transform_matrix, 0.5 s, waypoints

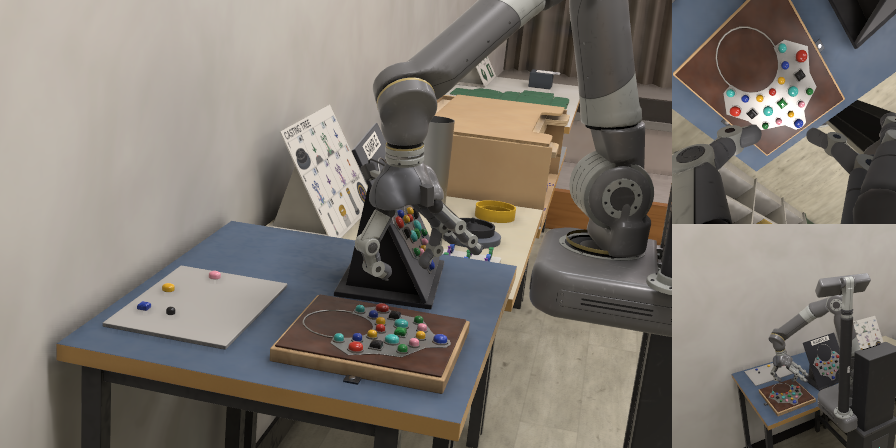R 359 248 994, -8 -10 -99, -64 -76 12, 58, tips 0 -41 166, 30 122 159, 0 40 169, -30 123 158. Camera 74 1777 1525, 24 -93 -29, -96 -28 8
matrix: 0.762 -0.643 -0.075 0.359 -0.647 -0.756 -0.099 0.248 0.007 0.124 -0.992 0.994; gripper: 0.058; thumb: 0.000 -0.041 0.166; index: 0.030 0.122 0.159; middle: 0.000 0.040 0.169; ring: -0.030 0.123 0.158

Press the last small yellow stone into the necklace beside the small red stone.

matrix: 0.763 -0.642 -0.081 0.353 -0.647 -0.756 -0.103 0.254 0.005 0.131 -0.991 1.005; gripper: 0.060; thumb: 0.000 -0.043 0.167; index: 0.030 0.124 0.157; middle: 0.000 0.040 0.170; ring: -0.030 0.124 0.158
